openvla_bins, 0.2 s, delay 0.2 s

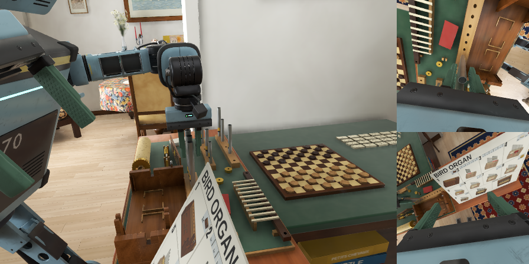R -139 8 246, 54 76 36, -4 46 -89, 110. L -20 52 673, 5 93 36, -99 10 -12, 28. Base. Camera 453, -5 -93 -36

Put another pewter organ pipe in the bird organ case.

128 128 128 128 128 128 255 129 103 124 128 126 127 64 128 128 128
